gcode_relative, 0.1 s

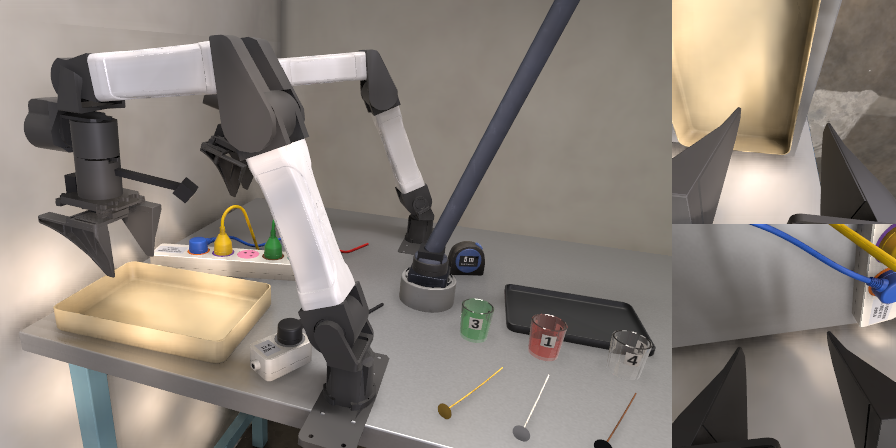R 441 -106 133, 35 11 -93, -14 99 6, 75. L 397 296 134, 4 0 -100, 3 100 0, 75. Camera -68 803 424, 28 -90 -34, -95 -31 4

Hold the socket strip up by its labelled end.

T1 G91 G1 X5.5 Y22.7 Z-3.1 A0.4 B-1.9 C0.9 S75.0
